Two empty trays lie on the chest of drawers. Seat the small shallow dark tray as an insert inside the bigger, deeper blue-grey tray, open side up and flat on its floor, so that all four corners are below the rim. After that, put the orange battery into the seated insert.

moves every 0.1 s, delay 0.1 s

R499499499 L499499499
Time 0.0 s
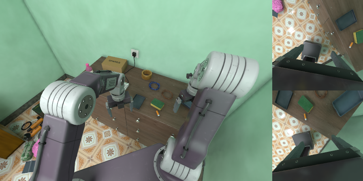C549 R571653349500600500595500531110e550546302 L480660346500600500595500531110e463560293

R494499502501498501500
R485500507502496502500
R473501514504493503500
R462503520506490505488
R455504524508487506500
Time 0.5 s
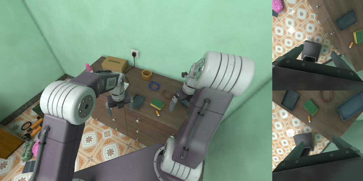C549 R563653353497600504592502538098e548547303 L480660346500600500595500531110e463560293

R452506526508486507479
R451507526508486508500
R451508527509486508480
R451509526509485508500
R451510526509485507479
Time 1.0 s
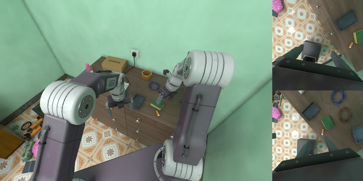C549 R539658367483597514580505560057e543549309 L480660346500600500595500531110e463560293

R451511526509486508500
R452512525509486508497
R452513525509486508500
R452514525509486508500
R455515524509487507500
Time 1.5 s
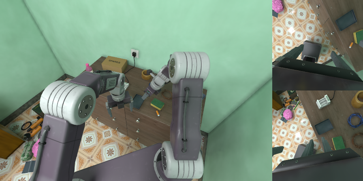C549 R514665380467592521561504579032e538556320 L480660346500600500595500531110e463560293

R459514521508488507500
R467511516506490506500
R477507511505493504500
R487504506504496503500 L500499498
hold
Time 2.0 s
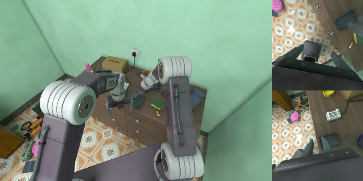C549 R497671389455586523546501589032e532566329 L480660345500600500595500531110e464560292

R498499500
hold
hold
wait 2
R500498498
hold
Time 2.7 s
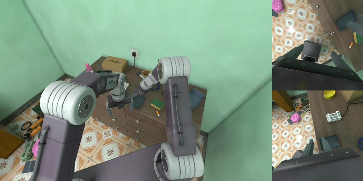C549 R497672390454585523545500589032e532567330 L480660345500600500595500531110e464560293

R499498498
hold
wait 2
R500501499 L499502499
R500507499e500508501 L499507499e500508500
R499514499e500516500 L500514499e500516500
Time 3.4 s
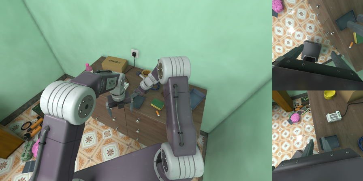C549 R497672389454585523545500589032e532567330 L480661346500600500595500531110e464560293

R499521499e499522500 L500521498e500522500
R499525499e499525502 L500526499e500524501
R500526498e500525502 L499526499e500524502
R500522498e500523501 L499522499e500522501
R500521499e500522501 L499521498e500521500
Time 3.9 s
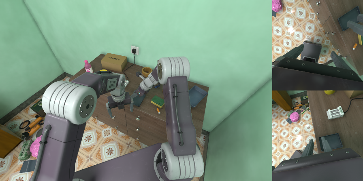C549 R497673389454586523545500589032e532567330 L480662345500600500595500531110e464561293

R499520499e499522501 L500520498e500521500
R499519499e499521500 L500519499e500521500
R499519499e499521500 L499519499e500521500
R499519498e500521500 L499520499e500521500
R499520498e500521500 L499520499e500521500
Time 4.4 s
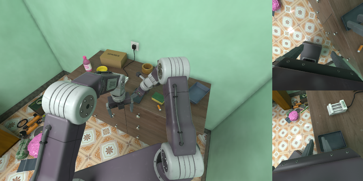C549 R497673389454585523545500589032e532567331 L480662345500600500595500531110e464561293

R500517499e500519499 L500517499e500520499
R500510499e500515497 L500511499e499516498
hold
hold
hold
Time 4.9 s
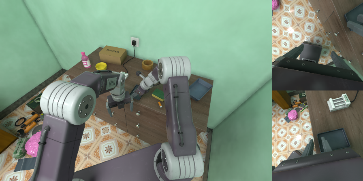C549 R497671389454585523545500589032e532566329 L480660345500600500595500531110e464560292

hold
L499500499
R499500499
R499506499
R499513500500500499500
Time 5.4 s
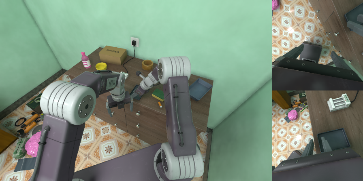C549 R496672389454585523545500589032e532566330 L480661345500600500595500531110e464560293

R499517500
R499516499
R499512499
R500508499
R500504499
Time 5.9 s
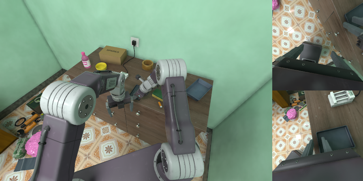C549 R496679390454586523545500589032e531571333 L480661345500600500595500531110e464560293

hold
R499500499
R499499499500500500468
hold
hold
hold
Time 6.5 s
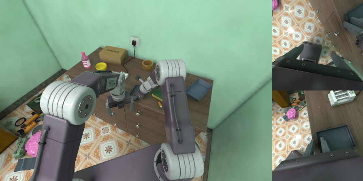C549 R496680390454586523545500589009e531572334 L480661345500600500595500531110e464560293

hold
R500493498
R500485498
R499476499
R499471499
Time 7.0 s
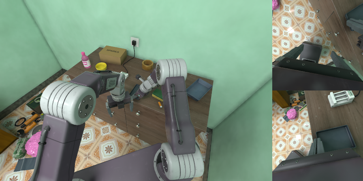C549 R496678389454586523545500589002e532570332 L480661345500600500595500531110e464560293

R499474499
R500481499
R500489499
hold
hold
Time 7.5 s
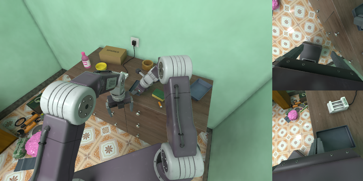C549 R496667390454586523545500589002e532564328 L480661345500600500595500531110e464560293

R509497500
R521495501501502500500
R536494501501503500500
R546494502500504499500
R552494503500505499500
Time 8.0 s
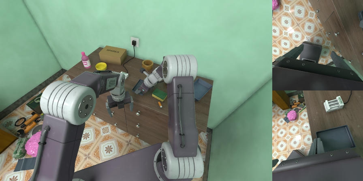C549 R505665390455586525547499588002e537563327 L480661345500600500595500531110e464560293

R555494503500506499500
R556495503501506499500
R555496503501505499500
R556498503500505499500
R556499503500506499500
